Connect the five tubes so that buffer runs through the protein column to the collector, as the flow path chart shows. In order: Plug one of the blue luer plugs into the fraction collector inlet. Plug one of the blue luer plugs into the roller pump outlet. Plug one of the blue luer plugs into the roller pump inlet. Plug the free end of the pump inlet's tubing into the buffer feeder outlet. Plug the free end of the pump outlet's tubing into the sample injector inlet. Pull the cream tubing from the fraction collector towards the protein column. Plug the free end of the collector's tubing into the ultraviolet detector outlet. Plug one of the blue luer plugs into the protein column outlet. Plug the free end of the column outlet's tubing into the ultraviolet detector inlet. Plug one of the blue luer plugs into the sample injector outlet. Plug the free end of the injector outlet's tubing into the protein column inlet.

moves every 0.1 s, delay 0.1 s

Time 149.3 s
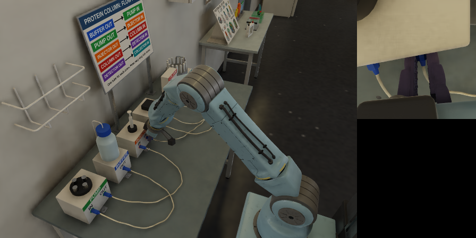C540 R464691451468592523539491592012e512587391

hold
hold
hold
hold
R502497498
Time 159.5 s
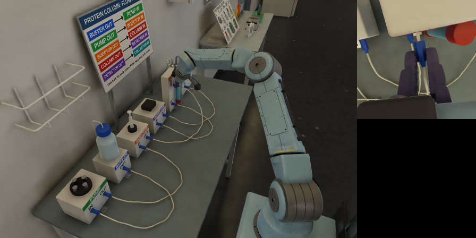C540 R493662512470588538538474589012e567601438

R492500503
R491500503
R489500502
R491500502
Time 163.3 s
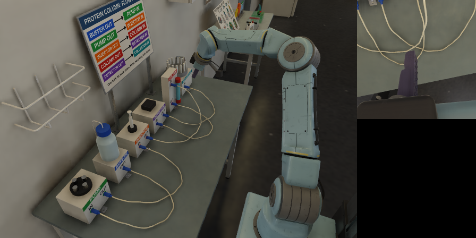C540 R514639495470591528539485591072e586583424

done
